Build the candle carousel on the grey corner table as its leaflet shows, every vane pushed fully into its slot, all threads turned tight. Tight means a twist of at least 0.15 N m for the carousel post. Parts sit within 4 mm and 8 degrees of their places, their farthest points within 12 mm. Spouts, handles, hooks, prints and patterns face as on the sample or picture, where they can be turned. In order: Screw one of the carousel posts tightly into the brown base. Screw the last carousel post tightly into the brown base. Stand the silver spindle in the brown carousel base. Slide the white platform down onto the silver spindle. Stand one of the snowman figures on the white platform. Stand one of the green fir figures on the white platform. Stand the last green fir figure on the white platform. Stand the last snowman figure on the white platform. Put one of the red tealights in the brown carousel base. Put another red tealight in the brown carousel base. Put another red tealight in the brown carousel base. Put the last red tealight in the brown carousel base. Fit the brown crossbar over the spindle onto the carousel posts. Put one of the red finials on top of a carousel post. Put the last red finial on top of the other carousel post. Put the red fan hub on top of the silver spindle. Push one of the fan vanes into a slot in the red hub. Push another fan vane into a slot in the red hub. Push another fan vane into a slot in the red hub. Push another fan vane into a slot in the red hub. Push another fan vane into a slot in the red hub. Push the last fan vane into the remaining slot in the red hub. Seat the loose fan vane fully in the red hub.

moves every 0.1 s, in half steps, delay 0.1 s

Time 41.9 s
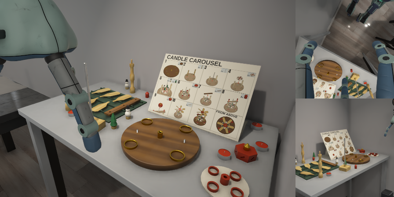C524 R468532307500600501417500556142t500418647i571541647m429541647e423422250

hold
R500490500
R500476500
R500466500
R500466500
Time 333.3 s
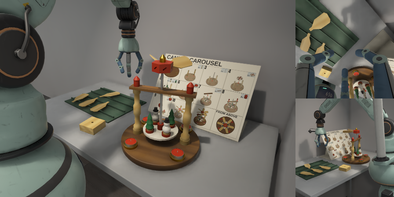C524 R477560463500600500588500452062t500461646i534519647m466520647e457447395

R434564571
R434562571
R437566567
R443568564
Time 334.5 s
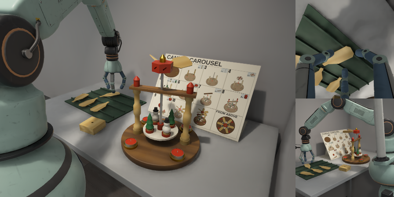C524 R457587485500600501588500452062t500461646i534519647m466520647e449473416

R500532500
R500524500
R500518500
R500516500
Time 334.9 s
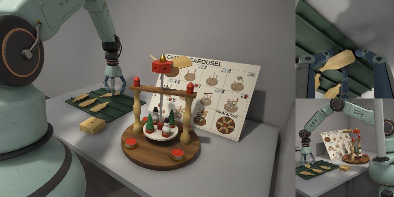C524 R457593485500600501588500452062t500461646i534519647m466520647e450476417

R500508500
Rm500499500
hold
Ri500501500
hold
R500500500i501501500
R500496500
R500496500500502500500
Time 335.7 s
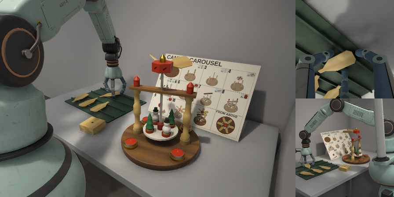C524 R457593485500600500588500452062t500461646i534520647m466519647e450477417

hold
hold
Rt500505500i495497500m505497500
Rt500501500i498499500m502499500
Rt500503500i495497499m505498499
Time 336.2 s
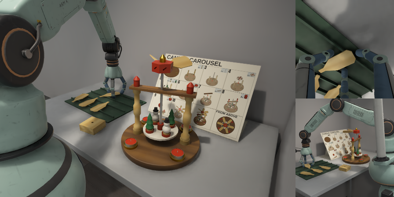C524 R457593485500600500587500452058t500463646i532519647m468518647e450476417

Rt500504500i495497500m505498500
hold
Rt500504500i496498500m504498500
Rt500501500i499499500m501499500
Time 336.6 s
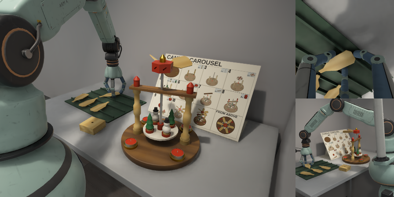C524 R457593485500600500588500452049t500467647i528516647m472517647e450476417

Rt500502500i496498499m504497499
Rt500502499
R500496500t500504499
R500490500
R500478500
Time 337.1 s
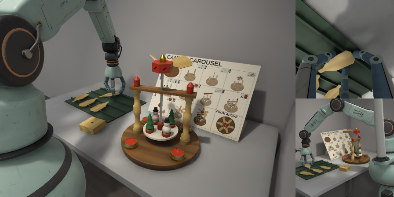C524 R457592485500600501588500452048t500467646i527516647m473516647e449476417

R500468500i497498499
R500464500
R500466500
R500480500
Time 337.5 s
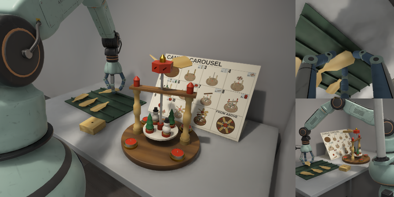C524 R457585485500600501588500452048t500467646i527516646m473516647e449471415

hold
R500500500
hold
R502498498
R513486485502502500500
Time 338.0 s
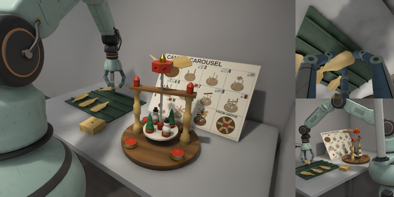C524 R457584485500600500588500452048t500467646i527516646m473516647e449471415

R528470470504508498500
R548450450508514497500
R563438437512518495500
R570430431512520495500
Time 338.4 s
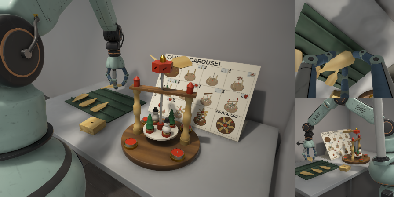C524 R465576477502600506584501445048t500467646i527516646m473516647e453457405

R570430429512520497500
R572428429512520497500
R571430433512520497500m503496498
R573428433512522497500
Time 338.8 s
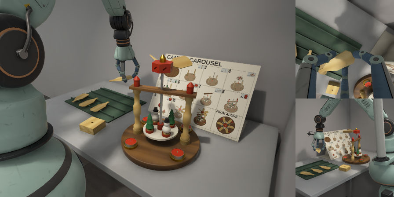C524 R480560462506599515575506434048t500467646i527516646m473516647e457441387

R575426434514522497500
R573428437514520499500
R577428436514520499500
R577432434512520499500
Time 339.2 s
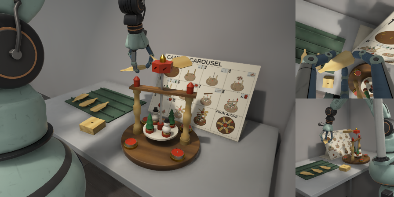C524 R497544447510596525563513424048t500467646i527516646m472516646e457430370

R576434432514520499500
R574436427514520499500
R570442419514520501500
R569448411516520501500
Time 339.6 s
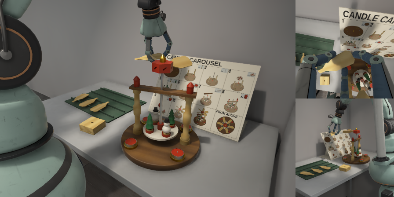C524 R513530432515593534551522417048t500467646i527515646m472516646e454425356

R565454407516518501500
R560458404514518503500
R558462400514520503500
R558468396516520503500
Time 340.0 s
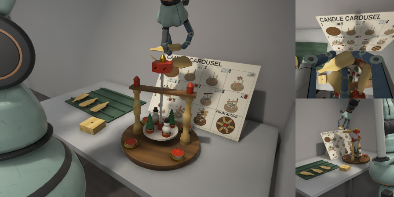C524 R527520412518588543539534414048t500467646i527515646m472516646e449422347

R554476396516518503500i498498499m504497499
R554484394516518503500
R550496400514516503500
R536514427508510503500
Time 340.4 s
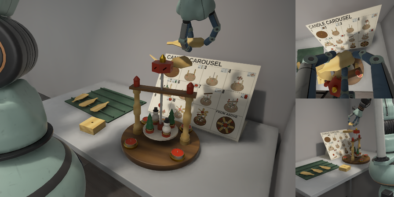C524 R539515389523582552526546415048t500467646i527515646m472516646e450422344

R521524458
R510520481
hold
hold
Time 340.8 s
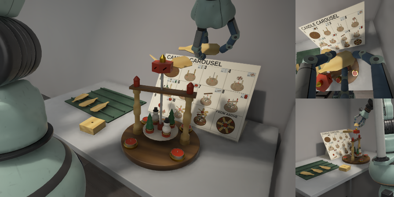C524 R543518381524581553523548416048t500467646i527515646m473516646e454423344

hold
R497514492
R492530479
R488542471500502502500
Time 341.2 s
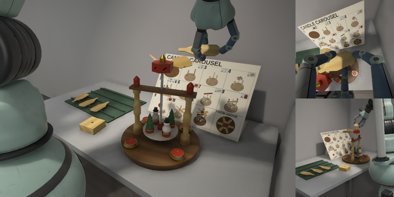C524 R542520380524582553524548415048t500467646i527515646m473516646e455423344

R487548467498502502500
R486538475
R485526485
R486514497
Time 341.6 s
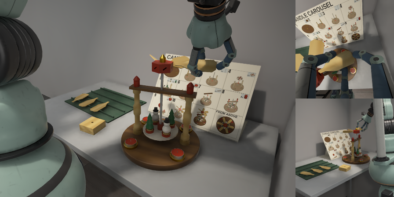C524 R540529374524582552522547415048t500467646i527515646m473516646e458423343

R488504503
R488500503
R490500503
hold
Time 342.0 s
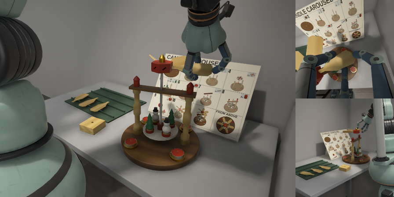C524 R537530374524582552522547415048t500467646i528516646m473516646e456423344

hold
Rm502496499
hold
R496500502
R492500503
R487500507500498500500
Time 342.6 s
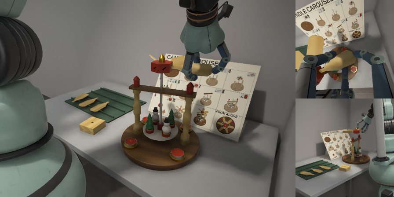C524 R536530374524582552522547415050t500467646i530517647m474516646e456423344

R483500507
R483500507i492495498m501497500
R481500509502496502500
R481500509
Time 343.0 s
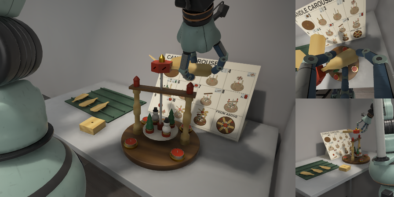C524 R534530375523582552523547415054t500468646i536521648m473517646e454422344

R485500507m501498500
hold
Rm503498499
Rt500501500i497499500m503498499
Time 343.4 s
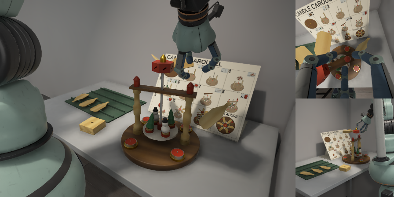C524 R532530376522582553524548415042t500470646i524514645m475514646e453422344

Rt500500501i500501501m501499500
Rt500501500i499500500m502499500
R500500500t500499501i501501501m499501501
R500500500t500502499i497498499m503499499
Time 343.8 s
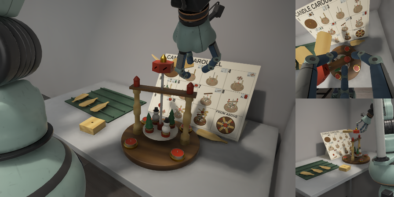C524 R532530376522582553524548416040t500471646i524514646m477513646e453422344

Rt500501500i500500501m501500500
Rt500503499i497498499m503498499
Ri499499500m502499500
Rt500497500i503501500m497501500
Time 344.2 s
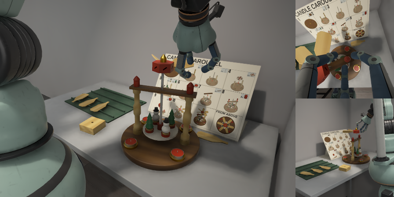C524 R532530376522582553524548416035t500473646i522513646m479512645e453422344

Rt500489501i511506501m489506501
Rt500484501i515509501m484509501
Rt500487501i513508501m486508501
Ri508505500
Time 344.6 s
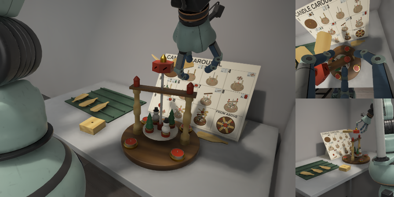C524 R532530376522582553524548416064t500459647i534520647m466520647e453422344

hold
hold
hold
hold
R500492502490500505500
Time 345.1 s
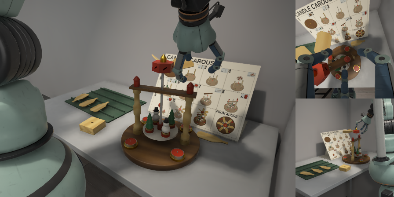C524 R532530376522582553524548416072t500456647i538522647m462522647e453422344

R500484502477500510500
R502474504465500515500
R502466506454500519500
R504462504450500520500
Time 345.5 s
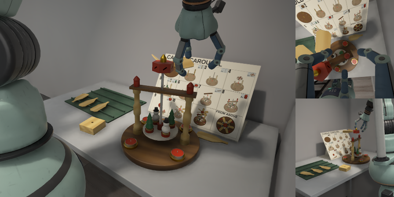C524 R532525376512594531520528406072t500456647i538522647m462522647e451422345

R504464502450500520500
R504474500461502515500
R502482500473502510500
R500492500486500505500
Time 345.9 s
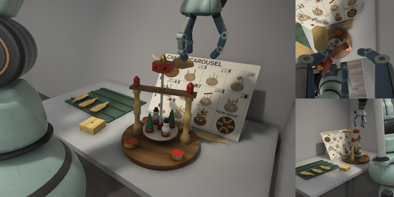C524 R532519376501600502517502402072t500456647i538522647m462522647e456424348

R500498500
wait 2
Rt500498500i502501500m498501500
Rt500489502i510505502m491506502
Rt500476503i521512503m479512503
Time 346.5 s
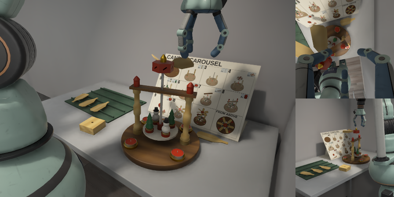C524 R532519376501600500518500402074t500455647i539522647m461522647e457424349

Rt500471500i527516500m472516500
Rt500475498i524514498m476514498
Rt500484497
Rt500490498
